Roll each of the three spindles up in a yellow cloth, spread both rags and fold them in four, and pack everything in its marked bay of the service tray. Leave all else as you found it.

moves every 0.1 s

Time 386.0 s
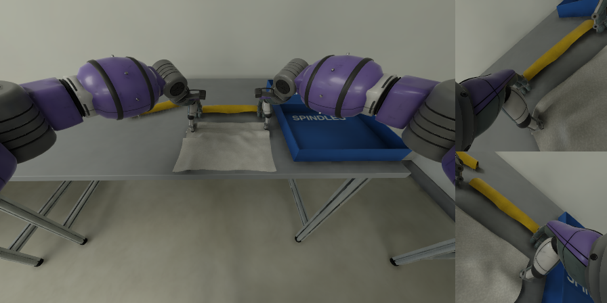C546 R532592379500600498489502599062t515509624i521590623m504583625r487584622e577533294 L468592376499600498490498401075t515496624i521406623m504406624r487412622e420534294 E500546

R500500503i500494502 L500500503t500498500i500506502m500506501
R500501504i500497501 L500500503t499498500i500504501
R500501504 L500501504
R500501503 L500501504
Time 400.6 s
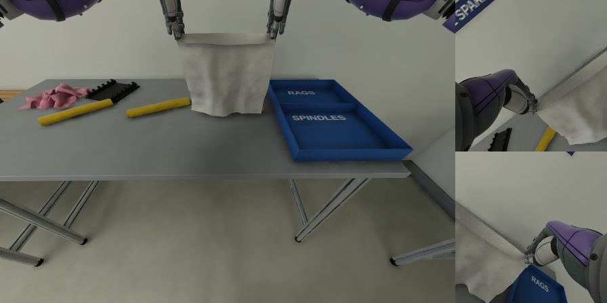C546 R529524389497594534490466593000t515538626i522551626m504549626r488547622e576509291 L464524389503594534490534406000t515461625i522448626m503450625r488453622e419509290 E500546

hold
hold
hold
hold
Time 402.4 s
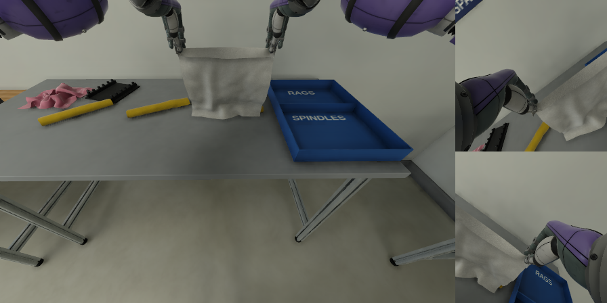C546 R529533384497595532490468594000t515538626i522551626m504549626r488547622e581511289 L464533383503595532490532406000t515461625i522448626m503450625r488453622e413512288 E500546

R500515479497500500500 L499515479496500500500
R500515480497500500500 L499515480496500500500
R500516481496500499500 L500515480497500500500e488502493
R501517481496500499500 L500516481497500501500e489501493
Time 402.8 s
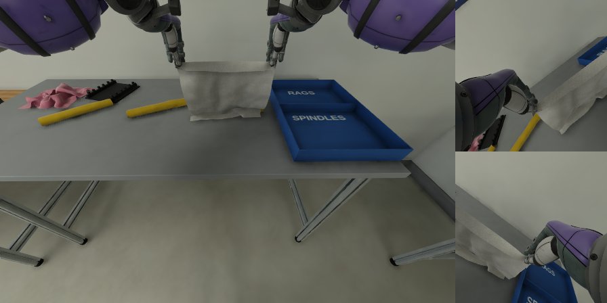C546 R529538377497596528490471595000t515538626i522551626m504549626r488547622e587513287 L464538376503596528490528405000t515461625i522448626m503450625r488453622e408514285 E500546

R500517482497500500500 L500517482497500501500e491501494
R500518482497500500500e510503494 L499519483496500500500e490505494
R500518483497500500500e509501494 L500518483496500500500
R500517483497500500500e507503496 L500517483497500500500
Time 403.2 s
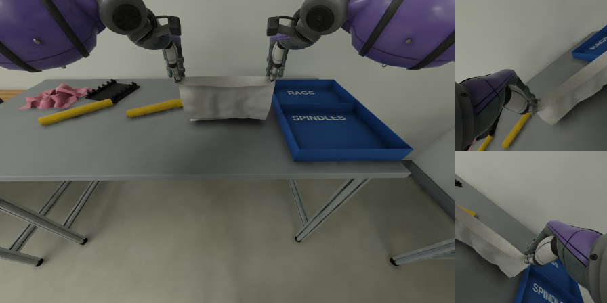C546 R529546369497597524490476596000t515538626i522551626m504549626r488547622e591514284 L464546368503597524490524403000t515461625i522448626m503450625r488453622e403516282 E500546

R500519482496500500500 L500519482497500501500
R500518483496500500500 L499518483497500501500
R500518483497500499500 L500518483497500500500
R501519483497499499500 L500518483497500500500
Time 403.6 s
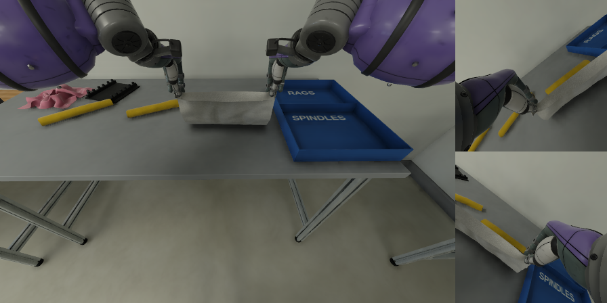C546 R529555360498598519490480598000t515538626i522551626m504549626r488547622e594517282 L464554359502598520490520402000t515461625i522448626m503450625r488453622e400519280 E500546

R500519483497500500500 L500519482496500500500m501503499
R500518483497500500500 L500518483496500501500
R500518482497500499500 L499518483497500501500
R500518482496500499500 L500518482497501500500
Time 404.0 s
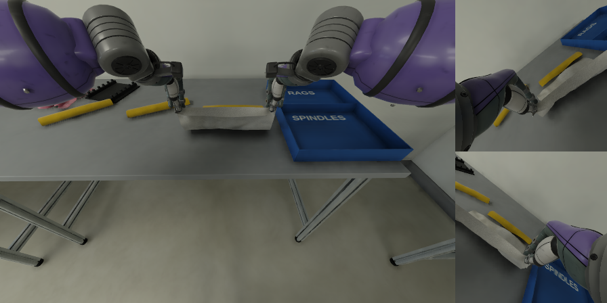C546 R529563353498599515490484598000t515538626i522551626m504549626r488547622e597520281 L464562352501599515490515402000t515461625i522448626m504450626r488453622e397522278 E500546

R500517482496500500500e505502496 L500517482496500500500e493502496
R500517482496500500500 L500517482496500501500
R501516481496500500500 L500517481496500501500
R501516482496500499500 L500516482496500500500
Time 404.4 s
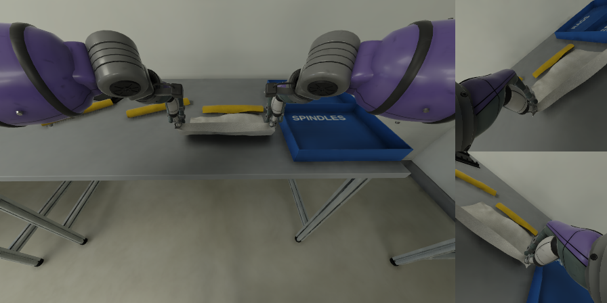C546 R529570345499599510490490599000t515538626i522551626m504549626r488547622e600522279 L464570344501599510490510401000t515461625i522448626m504450626r488453622e395523276 E500546

R500516482496500499500 L499516482496500500500
R500516482496500500500 L499517482496500501500
R500517481495500500500 L500517481495500501500
R500517481495500499500 L500516480495500500500
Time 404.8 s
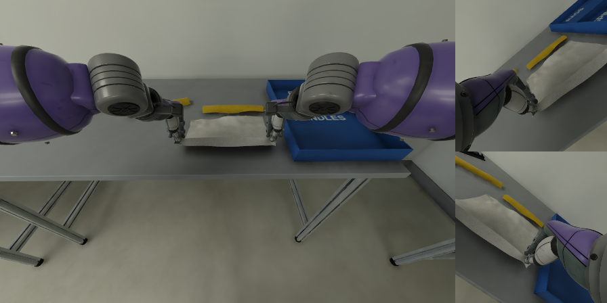C546 R530576338499600505490495599000t515538626i522551626m504549626r488547622e601525278 L464576337500600505490505401000t515461625i522448626m504450626r488453622e393526275 E500546

R500515480496499499500e503502497 L499515480496500500500
R500514480496500500500e504501496 L499514480496500501500
R501513480497500500500 L500514480496500501500
R501512483497500499500 L500511484
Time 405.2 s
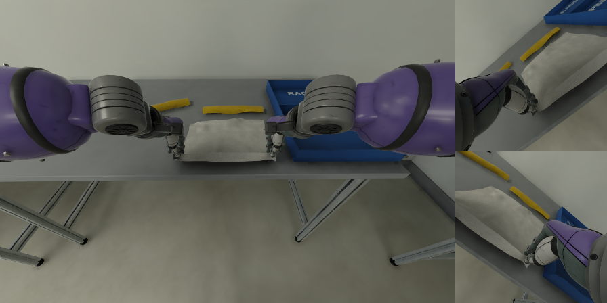C546 R529584328500600499490501599000t515538626i522551626m504549626r488547622e603527276 L464584327500600498490498401000t515461625i522448626m504450626r488453622e392528273 E500546

R500508488 L500508488498500500500
R500504494498500500500 L500504493
hold
hold
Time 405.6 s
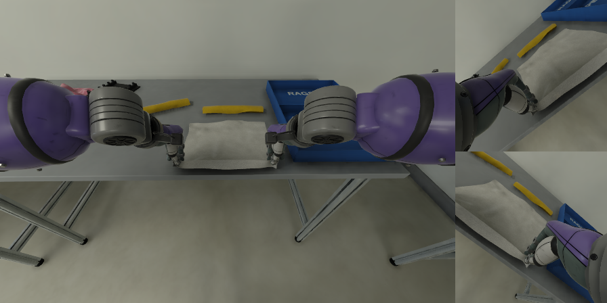C546 R530586325500600496490504599000t515538626i522551626m504549626r488547622e603528276 L464586324500600497490497401000t515461625i522448626m504450626r488453622e391530273 E500546

hold
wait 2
R500495504501500500500 L500495504
R501488508502500500500 L500489509502500500500
R501481514503500500500 L500481514503500500500e502489502
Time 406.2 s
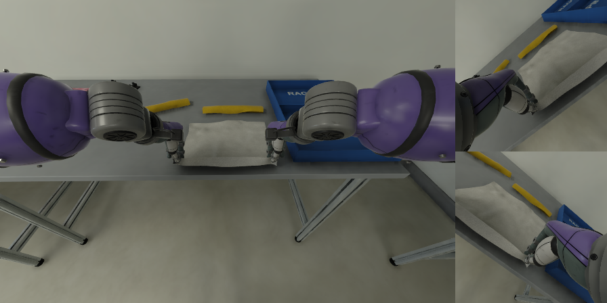C546 R530584326500600498490502599000t515538626i522551626m504549626r488547622e603527276 L464584325500600498490498401000t515461625i522448626m504450626r488453622e391529273 E500546

R501477517504500500500 L500476517504500500500
R501474519505500501500 L501474519504500499500
R502474519505500501500 L501475520504500499500
R502474520504500500500 L501474520505500500500
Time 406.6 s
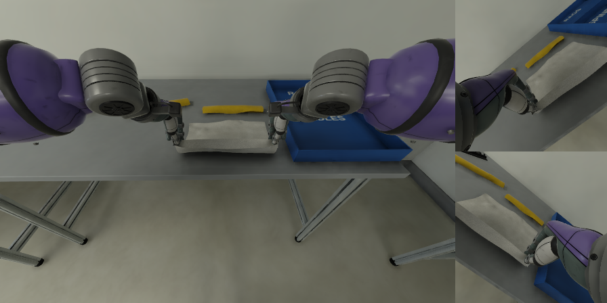C546 R530574333499600503490497599000t515538626i522551626m504549626r488547622e602523276 L464574332501600502490502401000t515461625i522448626m504450626r488453622e393524274 E500546

R501475520504500500500e495487502 L501474520505500500500
R501475520504500500500 L500475520504500500500e506490504
R502475520504500501500 L500476521504500499500e505488503
R502475521504500501500 L501476521504501499500
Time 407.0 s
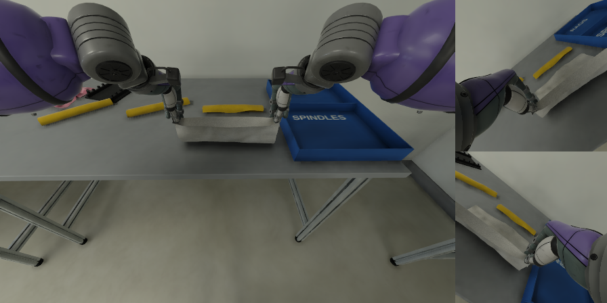C546 R531561343499600509490491599000t515538626i522551626m504549626r488547622e600518277 L465561342501600510490510401000t515461625i522448626m504450626r488453622e396519276 E500546

R502478522504500500500 L501478521504500500500
R501477522504500500500 L501476522504500500500
R502476522504500500500 L501476522504500500500
R502477521504500500500 L501477521504500500500
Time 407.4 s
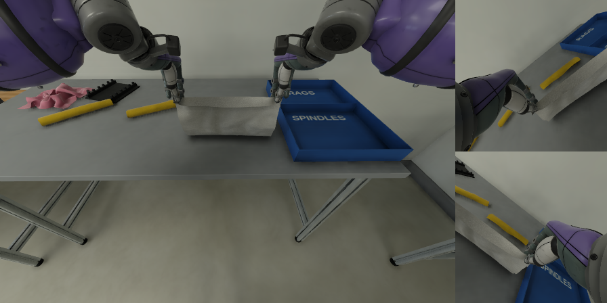C546 R531552352498599515490485598000t515538626i522551626m504549626r488547622e597515279 L465552352501599515490515402000t515461625i522448626m504450626r488453622e399516279 E500546

R502477521505500501500 L501477522505500499500
R501476521505500501500 L501476522505500499500
R501476522504500500500 L501476522504500500500
R502476522504500500500 L501476521504500500500e511488505
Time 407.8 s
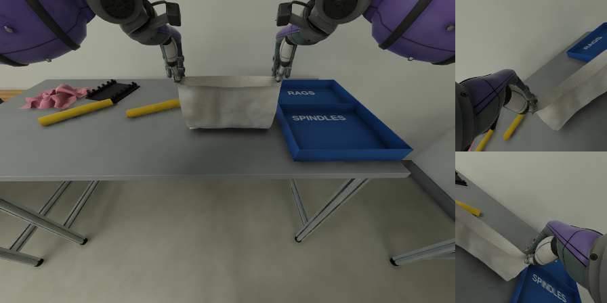C546 R531542362498598520490480597000t515538626i522551626m504549626r488547622e594513282 L466542361502598520490521403000t515461625i522448626m504450626r488453622e403514282 E500546

R502476522504500500500 L501477522504500500500e511490505
R502477522504500501500 L501477522504500499500e512492506
R501478522505500501500 L501478523504500499500
R501479523505500500500 L501479523505500500500
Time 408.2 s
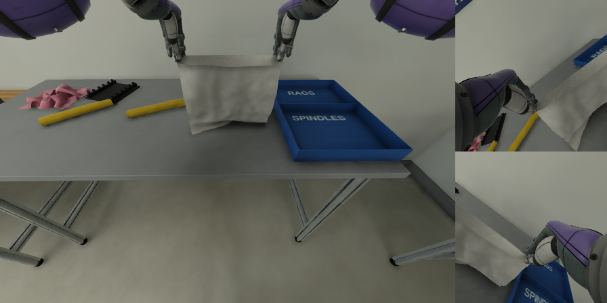C546 R532532371497597526490474596000t515538626i522551626m504549626r488547622e589510284 L467532371503597525490526404000t515461625i522448626m504450626r488453622e409510284 E500546

R502480525505500500500 L501480524505500500500
R502481526505500500500e485492506 L501481526506500500500
R502483527505500501500 L501483527506500499500
R502483528506500501500 L501484528505500499500
